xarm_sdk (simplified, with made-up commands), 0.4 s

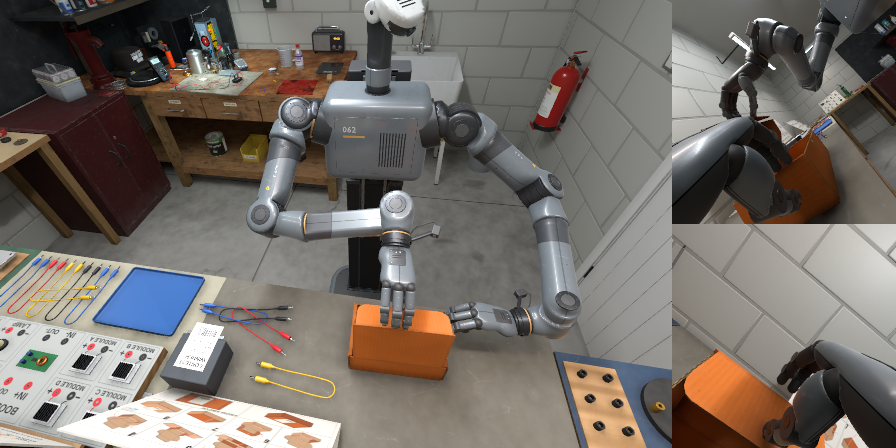R 552 82 228, 47 0 -88, 88 1 47, 46, tips 17 14 124, 26 77 125, 6 77 125, -15 77 121. L 478 226 71, 7 -70 -71, -7 70 -71, 32, tips 17 -22 123, 26 -71 125, 6 -72 125, -15 -71 121. Base. Camera 907 23 831, -70 -13 -70, -14 99 -4
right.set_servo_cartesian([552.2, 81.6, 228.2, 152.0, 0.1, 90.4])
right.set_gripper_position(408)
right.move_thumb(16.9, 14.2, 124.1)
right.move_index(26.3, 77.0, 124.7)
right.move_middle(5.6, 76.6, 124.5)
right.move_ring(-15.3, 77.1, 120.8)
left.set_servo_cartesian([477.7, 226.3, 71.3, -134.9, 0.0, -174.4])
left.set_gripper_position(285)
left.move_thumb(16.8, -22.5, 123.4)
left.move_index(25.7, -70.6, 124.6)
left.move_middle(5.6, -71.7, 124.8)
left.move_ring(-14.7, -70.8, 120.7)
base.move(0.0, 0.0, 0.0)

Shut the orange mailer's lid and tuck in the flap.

right.set_servo_cartesian([561.5, 81.5, 220.3, 169.1, -0.2, 90.3])
right.set_gripper_position(400)
right.move_thumb(16.8, 15.5, 123.9)
right.move_index(26.1, 77.4, 124.2)
right.move_middle(5.6, 76.7, 124.3)
right.move_ring(-15.4, 76.9, 120.8)
left.set_servo_cartesian([477.3, 226.6, 65.6, -135.7, -0.5, -174.4])
left.set_gripper_position(151)
left.move_thumb(16.8, -22.5, 123.6)
left.move_index(25.6, -70.6, 124.6)
left.move_middle(5.6, -62.7, 122.8)
left.move_ring(-15.2, -70.7, 120.7)
